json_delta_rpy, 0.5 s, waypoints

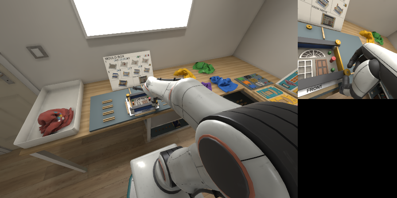R 479 -93 83, -1 -1 -100, 75 -66 0, 15, tips 24 41 154, 24 93 157, 9 62 105, -14 57 94, -31 56 85. Base. Camera 15 130 669, 64 -23 -73, -34 -94 0

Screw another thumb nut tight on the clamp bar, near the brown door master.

{"arm": {"position": {"x": 1.2, "y": -1.3, "z": 0.0}, "rotation": {"roll": 0.5, "pitch": -0.1, "yaw": 35.5}, "thumb": {"thumb_x": 0.5, "thumb_y": 0.1, "thumb_z": 0.0}, "index": {"index_x": -0.4, "index_y": -0.5, "index_z": -0.2}, "middle": {"middle_x": 0.0, "middle_y": 0.2, "middle_z": 0.3}, "ring": {"ring_x": -0.1, "ring_y": 0.6, "ring_z": -0.6}, "little": {"little_x": 0.5, "little_y": 0.2, "little_z": -0.4}}, "base": {"forward": -0.1, "left": 0.0, "turn_left": 0.0}}
